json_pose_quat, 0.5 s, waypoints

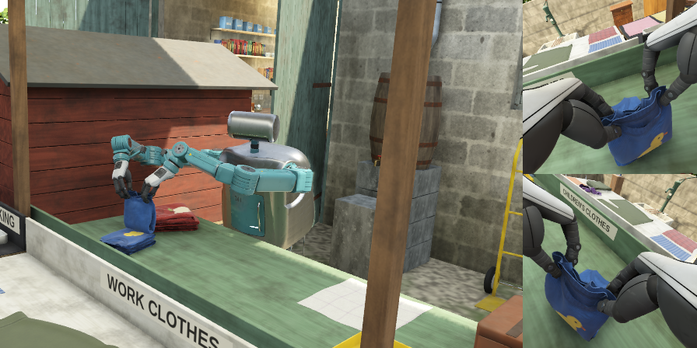R 621 -210 181, -22 32 -92, 91 42 -7, 4, tips 15 38 124, 17 57 125, 4 56 124. L 595 -123 181, 1 -38 -92, -98 -17 7, 4, tips 14 -39 123, 20 -58 124, 4 -58 124. Base. Camera 1822 1481 718, -75 -63 -20, -66 75 6
{"right": {"position": [0.621, -0.210, 0.181], "rotation": [0.181, -0.535, -0.822, -0.077], "gripper": 0.004, "thumb": [0.015, 0.038, 0.124], "index": [0.017, 0.057, 0.125], "middle": [0.004, 0.056, 0.124]}, "left": {"position": [0.595, -0.123, 0.181], "rotation": [0.149, 0.755, -0.626, 0.127], "gripper": 0.004, "thumb": [0.014, -0.039, 0.123], "index": [0.020, -0.058, 0.124], "middle": [0.004, -0.058, 0.124]}, "base": [0.000, 0.000, 0.000]}

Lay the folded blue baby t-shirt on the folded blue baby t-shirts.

{"right": {"position": [0.715, -0.188, 0.101], "rotation": [0.197, -0.561, -0.802, -0.057], "gripper": 0.000, "thumb": [0.018, 0.063, 0.112], "index": [0.019, 0.040, 0.118], "middle": [0.004, 0.049, 0.121]}, "left": {"position": [0.694, -0.097, 0.102], "rotation": [0.175, 0.741, -0.639, 0.109], "gripper": 0.000, "thumb": [0.018, -0.062, 0.113], "index": [0.020, -0.041, 0.118], "middle": [0.004, -0.052, 0.121]}}
